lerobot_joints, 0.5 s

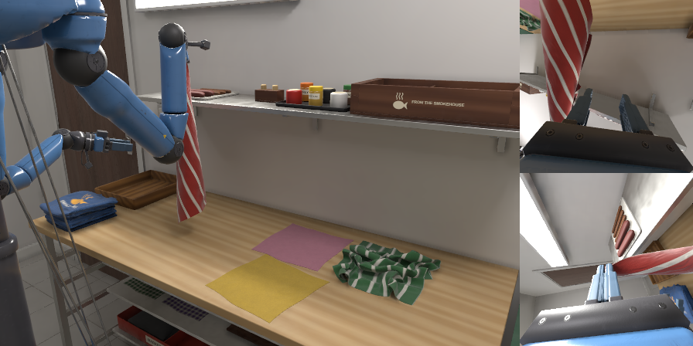R joints -2 38 138 34 -102 -102, 568 -80 678, 78 57 -26, -11 -29 -95, 3. L joints 15 -17 127 58 -56 -55, 498 166 349, 83 -51 -23, 52 85 0, 50. Torso joints 841. Base. Camera -539 -1097 724, 80 52 -30, 54 -84 -2
{"right_j1.pos": -1.6, "right_j2.pos": 38.2, "right_j3.pos": 137.5, "right_j4.pos": 33.8, "right_j5.pos": -101.7, "right_j6.pos": -102.4, "right_grip.pos": 3, "left_j1.pos": 15.2, "left_j2.pos": -17.0, "left_j3.pos": 126.8, "left_j4.pos": 58.0, "left_j5.pos": -56.4, "left_j6.pos": -55.1, "left_grip.pos": 53, "t1.pos": 840.8, "forward.pos": 0.0, "left.pos": 0.0, "turn_left.pos": 0.0}

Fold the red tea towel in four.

{"right_j1.pos": 5.8, "right_j2.pos": 40.6, "right_j3.pos": 129.4, "right_j4.pos": 57.3, "right_j5.pos": -100.7, "right_j6.pos": -107.9, "right_grip.pos": 0, "left_j1.pos": 15.1, "left_j2.pos": -17.0, "left_j3.pos": 126.9, "left_j4.pos": 57.9, "left_j5.pos": -56.4, "left_j6.pos": -55.1, "left_grip.pos": 53, "t1.pos": 840.7, "forward.pos": 0.0, "left.pos": -0.1, "turn_left.pos": 0.0}
